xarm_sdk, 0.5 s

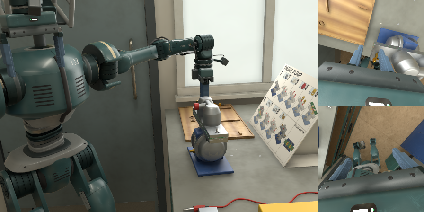R 319 -148 426, 0 0 -100, 0 -100 0, 110. L 322 475 191, 0 0 -100, 77 -64 0, 41. Base. Camera 1057 -466 558, -69 65 -31, 70 71 -6
right.set_servo_cartesian([319.0, -148.0, 425.7, -179.9, 0.0, 0.0])
right.set_gripper_position(850)
left.set_servo_cartesian([321.6, 474.9, 191.5, 180.0, 0.2, 49.9])
left.set_gripper_position(320)
base.move(0.0, 0.0, 0.0)

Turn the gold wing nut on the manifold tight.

right.set_servo_cartesian([319.5, -148.1, 425.5, -179.9, 0.0, 0.0])
left.set_servo_cartesian([301.9, 443.5, 191.0, 179.7, 0.0, 49.9])
left.set_gripper_position(324)
base.move(0.0, -0.1, 0.0)
